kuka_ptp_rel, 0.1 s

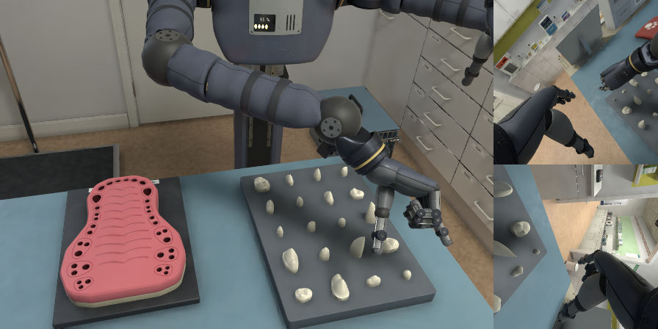R joints 85 3 -92 63 74 -32 -48, 692 144 158, 72 5 -69, -12 99 -5, 72, tips 15 -12 123, 15 105 124, 6 43 74, -10 40 66, -22 39 59. L joints 83 55 -51 108 68 -98 43, 546 274 324, 0 0 -100, -100 0 0, 96, tips 15 12 123, 21 -106 124, 4 -106 125, -13 -107 122, -28 -104 102. Torso joints 737. Base. Camera 1133 -159 682, -77 8 -63, 8 100 2

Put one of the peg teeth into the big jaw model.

R: PTP_REL {A1 0.86, A2 -0.88, A3 -0.68, A4 -1.34, A5 4.30, A6 -0.77, A7 -1.51}
L: PTP_REL {A1 0.06, A2 -0.05, A3 0.01, A4 -0.03, A5 0.01, A6 -0.06, A7 0.00}
